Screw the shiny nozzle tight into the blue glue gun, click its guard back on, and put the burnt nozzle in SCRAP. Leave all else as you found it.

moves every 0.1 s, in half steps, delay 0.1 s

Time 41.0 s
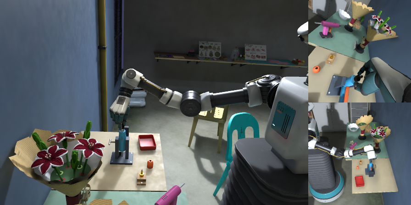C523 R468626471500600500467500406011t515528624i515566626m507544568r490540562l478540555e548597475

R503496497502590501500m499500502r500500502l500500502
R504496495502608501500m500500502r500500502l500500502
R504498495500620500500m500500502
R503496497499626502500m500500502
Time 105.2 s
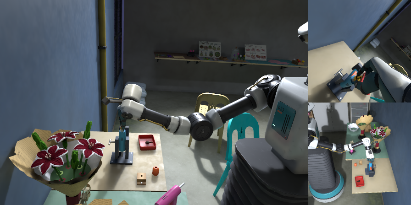C523 R468626470500600500474500597006t515532624i517563625m506544567r491540559l479540554e551605444

R504498500500440500500m500500501
R503498499500402500500i500501500
R503496499500382500500i500499500
R502494501500374500500t500499500i500499500m500500502r500500502l500500502
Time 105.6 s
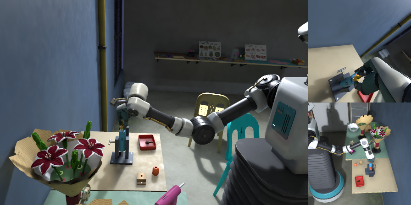C523 R469626471501600500427501569008t516531624i517565625m506544568r491540560l479540554e557615449

R503496499499372502500t500498500i499500500r500501503
R501496498499370502500m500500502r500500503
R501496496499370502500m500500502l500500502
R501494496500372500500m500500502r500500502
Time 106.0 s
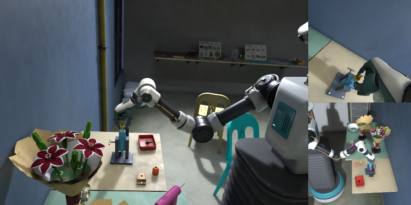C523 R469627471500600501401500489010t516529624i516565625m506543570r491540563l478540556e559619465

R503494497498374499500m500500502
R503494499498380499500l501499500
R503494499497388501500t500504500i500496500m500500503r499500502l501499502
R503494499497408501500
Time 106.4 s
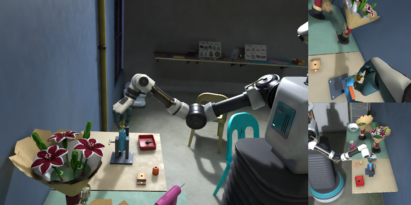C523 R468626471500600501440501420009t516530624i516565625m506543572r490540564l479539558e553606476

R503494499498430499500i500496500l500500502
R505494498498458499500t499503501i499501500
Rt499500500i500497499
Rt500506498i501492498m500500499r500500499l500500499
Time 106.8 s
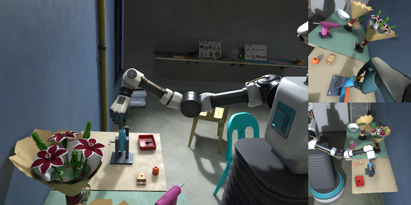C523 R469626471500600500470500405006t515532625i515564626m506543574r490540566l479539560e547595475

Rt501512495i502485495m500500497r500500497l500500497
Rt502516494i503482494l501500497
R503496499502516501500m500500497r500500497
R503496499502544501500m500500497r500500497l501501497
R503496499502578501500t501515495m500500497
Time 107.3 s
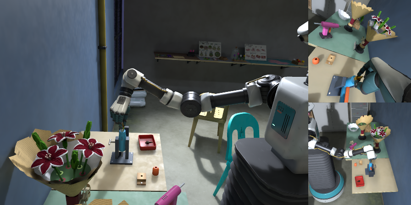C523 R468626471500600500464500407004t515534624i516562625m507544570r490540563l479539557e549600476

R503496499500602500500m500500497r500500497
R503496499500618500500m500500497r500501497l500500498
R503496499500626500500
R503496499500628500500m500500497r500501497l500500498
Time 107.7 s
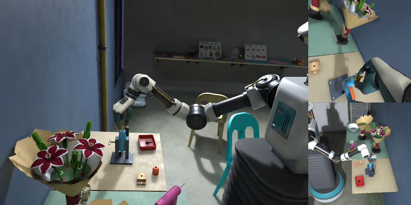C523 R469626470500600500412500452004t515534624i516562625m507544567r490541559l479540553e558616471

R503496499500628500500
R504496501502628501500
R504496501503628499500m500501498r500501499l500501499
R504496501503628499500
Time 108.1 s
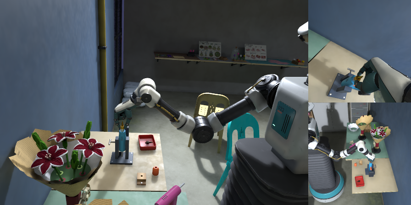C523 R468626470500600499407500535004t516534624i516562625m507544564r490541557l479540552e559618453

R504496501503628499500
R504496500503618499500t500508498i501491498
R504496500504594500500t500501500i500499500m500499501
Rt500498500i500502500r500499500
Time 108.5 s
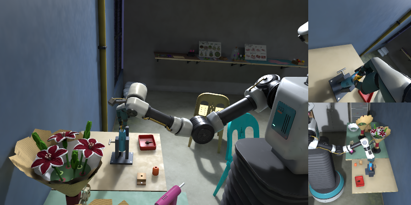C523 R468626470500600499462501592005t516533624i516562625m507545563r490542556l478541551e552606445

R506496500500490500500t500498500i500503500
R504496500498436499500
R504496501500398500500
R502496501500380500500
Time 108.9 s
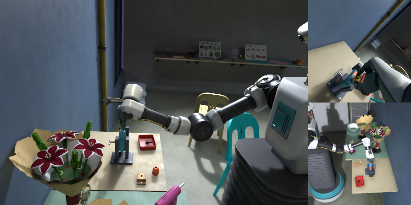C523 R469626471501600500450501586009t516531624i516565625m507544564r490541556l478541551e555613447

R501496498499374502500t500499500m500500504r500499502l500500502
R501496498499372502500t499498500m500500506r500499506l500499503
R501496498499372502500i499500500m500498505r500499505l501497504
R503496499499370502500t499498500m500500505l501499505
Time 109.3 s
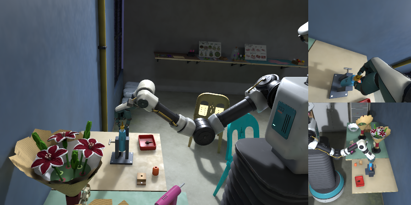C523 R469627471500600500402500520010t516530624i516565626m507543568r490540560l478540554e560619461

R503494497500370500500m499501505r500500502
R503494497498374499500r500500502l500500503
R501494496498382499500m500500502r500500502l500500502
R503494499497390501500t500504500i501494500m500500501r500500503l500500502
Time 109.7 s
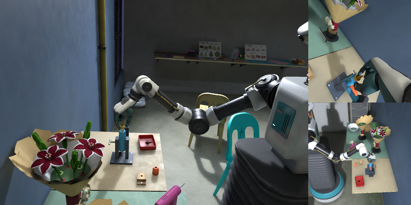C523 R469627471501600501421501439011t515528624i515566626m506544573r490540563l479539558e555610475

R503494499497408501500
R503494499497438501500i501494500
R505494498498494499500t500503500i500499499
R505496498500548500500t500499500i500496499
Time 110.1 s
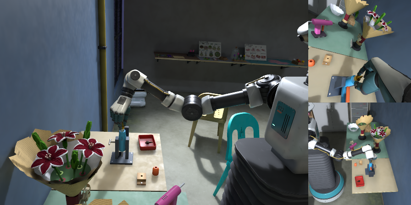C523 R468626471500600500463500407007t515531624i516563626m506543574r490540566l479539560e549599476

R504496500502590501500t501507498i501490497m500500499r500501499l500500499
R504496500500612500500t501512496i502483495m500500497r500500497l500500497
R503496499500624500500t502516495i504479493l501500497
R503496499500628500500t502514495m500500497r500500497
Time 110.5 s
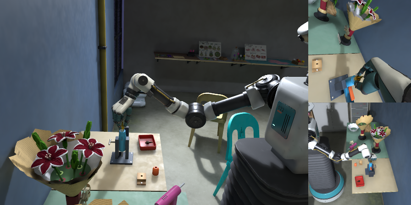C523 R469626470500600500417500444004t515533623i515562626m506544572r490540564l478539558e558615472

R503496499502628501500i503480493m500500497r500500497l501501498
R504496500502628501500m500500497l500500498
R504496500503628499500m500500497r500500497l500500498
R504496500503628499500m500500497r500500497l500500498
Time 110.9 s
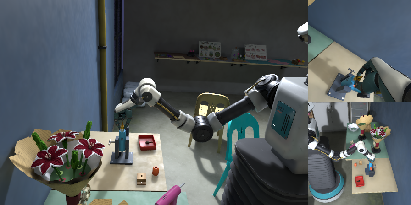C523 R468626470499600499404500527004t516533623i516561626m506544569r491540561l479540555e559619455

R504496500503626499500
R504496500503622499500t500512497i502485495m500500498l500500498
R505496498503604499500t500505499i501494499m500500501r500500501l501500500
R505494498503576499500t499500500i500502500l500500501
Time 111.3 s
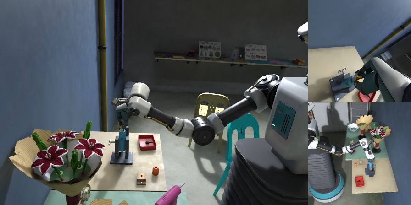C523 R468626471499600499455500589005t516532624i516561626m506544566r491540558l479540553e553609445

R505496498501518498500t500498500i500504500
R504496500501462498500t500497500i500504500
R504498500501414498500
R503496499500388500500
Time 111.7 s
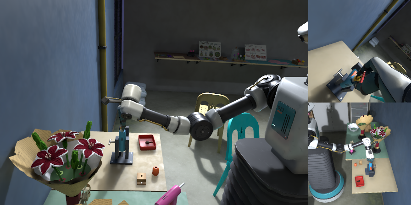C523 R469626471500600500458500591010t516529624i516565626m506544567r491540560l479540554e555611446

R501496498500374500500t499500500i499502500m500500502r500500502l500500502
R500496500500372500500t499500500i499501499m500499504r499501503
R501496498500370500500m500500505r499501503
R501494498499372502500t500499500m500499503r500501503l500500502
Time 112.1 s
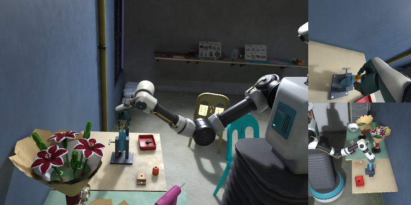C523 R469627471501600500405501530011t516529624i515566626m506543570r490540562l478540556e560619458

R503494497497370501500t500499500m500500502r500500502
R503494497498372499500i500499500m500500502r500500502l500500502
R503494499498378499500r500500502
R501494498497384501500l501499502
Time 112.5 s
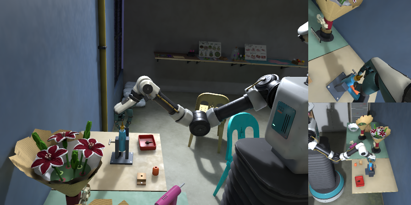C523 R469627471501600501415501447012t515528624i515566625m506543573r490541565l478540558e556612474

R503494499497398501500t499504500i500495500
R503494497498418499500
R503494497498446499500t500504500i501495500
Rt500503500i500500499
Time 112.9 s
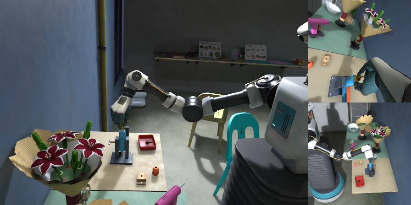C523 R468626471500600500463500407007t515531624i515564626m507543574r490541566l479539560e548596475

Rt500499500i500498499
Rt501506498i501491498m500500499r500500499l500500499
Rt501512496i502485496m500500497r500500497l500500497
R503496499500506500500t502516495i503481494l501500497
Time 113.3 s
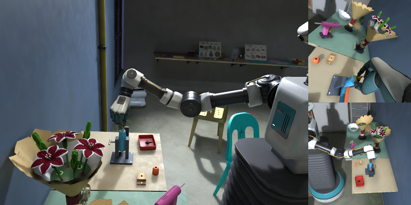C523 R468626471500600500470500405005t515533624i515563626m507543574r490541565l479539559e547595475

R504496500500532500500m500500497r500500497
R504496500502562501500m500500497r500500497l501501497
R504498500502592501500m500500497
R504498500500610500500m500500497r500500497l500500498
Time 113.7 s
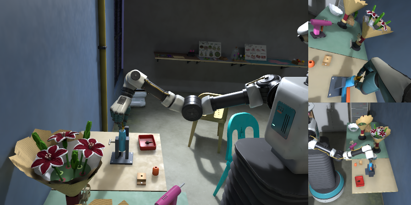C523 R468626471500600500445500416004t515533624i515562625m507544570r490541561l479539555e553607476

R504498500500620500500m500500497r500500497l500500498
R503498499500622500500
R503498499502624501500m500500497r500501497l500501498
R504498500502622501500
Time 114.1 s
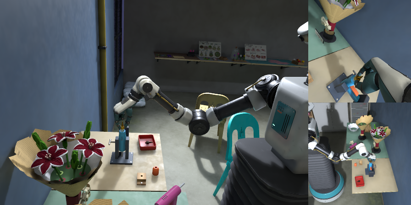C523 R468626470500600499402500481004t514534624i515562626m507544566r491540558l479540553e560619465

R504498501502622501500
R504498501501622498500m500501498r499501499l500501499
R503496497501620498500
R502496494503616499500
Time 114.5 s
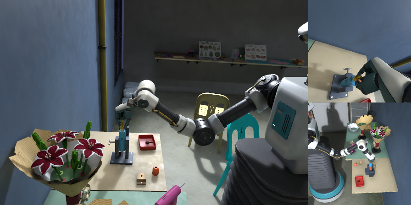C523 R469627471500600499419501559003t512534623i516560625m507544564r490542557l479541551e558616450

R501496492503596499500t506514495i503485494r500501499
R499496491502570501500
R498496493502538501500
R498494493500514500500t510513496i501487495
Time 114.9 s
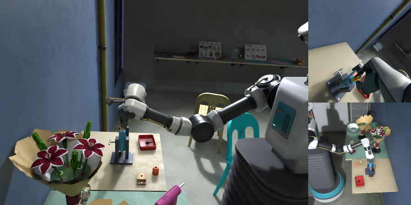C523 R469627471500600500466499594001t509535623i517558624m507545563r490543556l478541551e552607445

hold
Rt512513496
R501496498500500500500
hold
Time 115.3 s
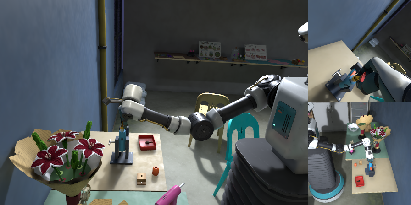C523 R470627472500600501469499595001t511535623i516557624m507545563r490543556l478541551e552607445

hold
Ri502490496
hold
R496496494t506508498i501494498
R493496491497494501500t501501500i500499500
R492496488497488501500t500498500i500502500
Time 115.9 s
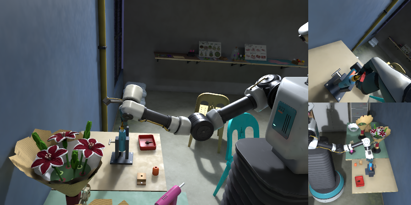C523 R470627472500600501469499595001t511535623i516558624m507545563r490543556l478541551e552607445

R493496491498482499500t501496500i500503500
R497496492495474507500t503494500i500505500m500500502r500499502l500499502
R503498497487464523500t504494501i499506500m500500504r500499504l500499503
R509500504477456536500t504494501i499506500m500499504
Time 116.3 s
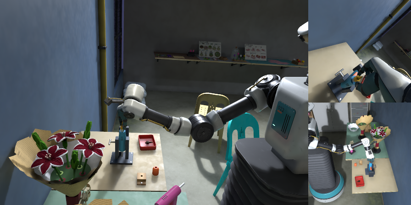C523 R468627470494600496454500589011t513529623i516564625m507544565r490542558l478540553e555613446

R512500509467448545500t502497501m499499507r500499506l501499505
R511498511461444549500i500501500m499500504
R507498509459444544500m500501504r500500504l500500503
R504500506457446537500m500500502r500500502l500500502
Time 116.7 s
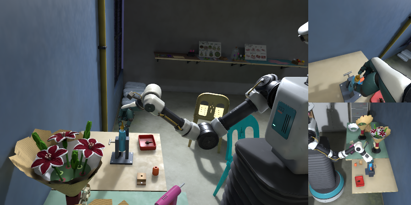C523 R469627471471590467426501567016t515525624i515569625m506544570r490541564l479540557e568628463

R502500505457450532500m500500502r500500502l500500502
R502502505457454526500m500500502
R502500505460460521500m500500502
R500498504471474512500m500500502
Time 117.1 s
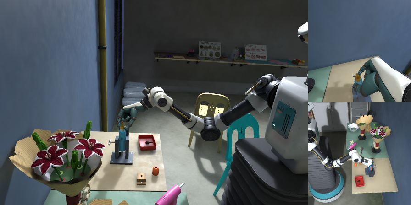C523 R469627471472571436408500540015t515526624i515568625m506544573r490541565l478539559e578629486

hold
hold
hold
hold
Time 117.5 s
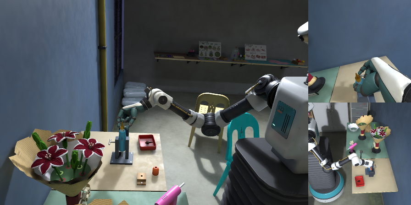C523 R469627471473567430407500536015t515526624i515568625m506543574r490541566l478539559e579628490

hold
hold
R502496501
R502496501
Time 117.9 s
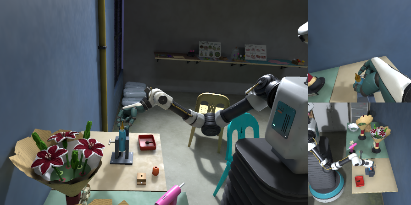C523 R469627472473567430407500536015t515526624i515568625m506543574r490541566l478539559e579628490

hold
hold
R501496498t500505500i500497500
hold
R501496498500502500500t500505500
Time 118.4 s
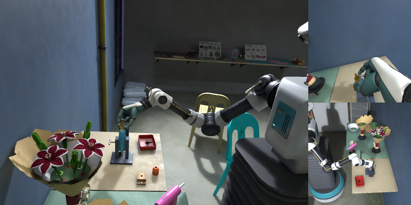C523 R469627472473567430407500536011t515529624i515566625m506543574r490541566l478539559e579628490

R503498499500504500500t500504500i500497500
R503498497500508500500t500499500
R503496497502514501500i500497501
R504496495502526501500i500497501
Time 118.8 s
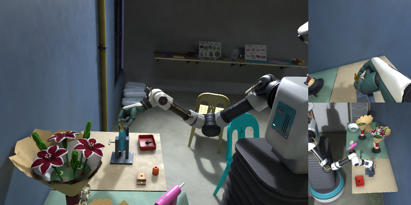C523 R469627472470567432409500541009t515529624i515564625m506544574r490541566l478539559e580629489

R507496494500536500500i500496500
R507496492500544500500i500493500
R507496492500550500500t500501500i500497499
R508498490500554500500t501514496i502485495m500500499r500500499l501500499
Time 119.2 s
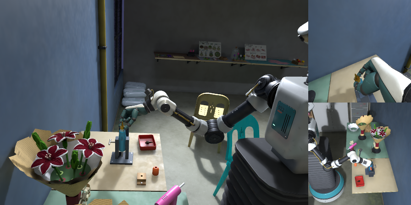C523 R469627472452567443423500564008t515529624i515560626m506544574r490541566l478539559e582635477

R508498490500554500500t503527490i505474487m500500497r500500497l500500497
R508496490500548500500t504535484i507466481l501500497
R507496492502540501500t505533485i507466481m500500497r500500497
R504496495502524501500i507465481m500500497r500500497l501501498
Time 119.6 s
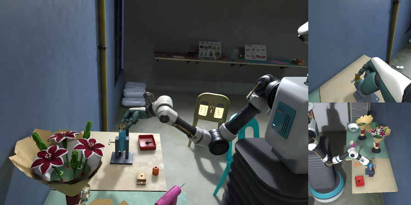C523 R469627471436567461448500585003t513533623i516560626m506544571r490541562l479539556e582638461

R503496497t507531486m500500497l500500498
Rm500500497r500500497l500500498
Rt507525491i506470486m500500497l500500498
Rt506517495i504478491m500500497r500501497l500501498
Rt506513496i503482493m500500497l500501498
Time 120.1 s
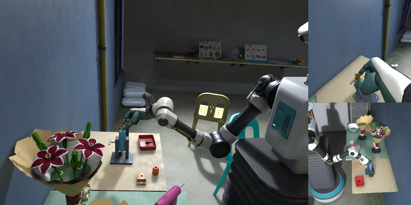C523 R469627471435567464452500587004t513533623i516560626m507544567r490541559l479540553e582637459

Rm500500497r500501498l500501498
R500496496t505517494i502478490m500500497r499501498
R502496494t505516495i503480492m500501498l500501499
Rt506520494i502477490r499501499
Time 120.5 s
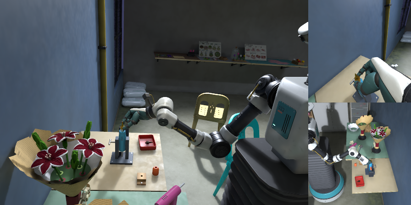C523 R470628471435567464452500588004t515532623i522560626m507544563r490542556l478541551e582638459

R500494494499500502500t505523492i499473487
Rt507526490i505471486
Rt508530487i507468484r500501500
R503496497t508531486i507467482
hold
